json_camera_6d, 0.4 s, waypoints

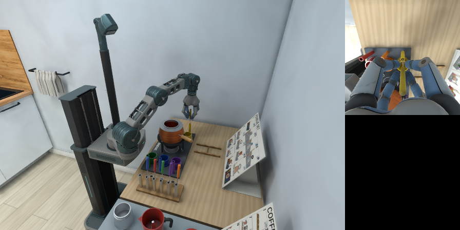R 125 4 1306, -1 88 48, 45 43 -78, 24, tips 0 -22 158, 22 0 158, 0 22 158, -22 0 158. Base. Camera 1671, 0 -87 -49
{"arm": {"position": [0.125, 0.004, 1.306], "rotation": [0.891, -0.210, 0.403, 0.455, 0.434, -0.778], "gripper": 0.024, "thumb": [0.000, -0.022, 0.158], "index": [0.022, 0.000, 0.158], "middle": [0.000, 0.022, 0.158], "ring": [-0.022, 0.000, 0.158]}, "base": [0.000, 0.000, 0.000]}

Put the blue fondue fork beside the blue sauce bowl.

{"arm": {"position": [0.125, -0.006, 1.300], "rotation": [0.891, -0.210, 0.403, 0.455, 0.435, -0.777], "gripper": 0.024, "thumb": [0.000, -0.022, 0.158], "index": [0.021, 0.000, 0.158], "middle": [0.000, 0.022, 0.158], "ring": [-0.022, 0.000, 0.158]}, "base": [0.000, 0.000, 0.000]}
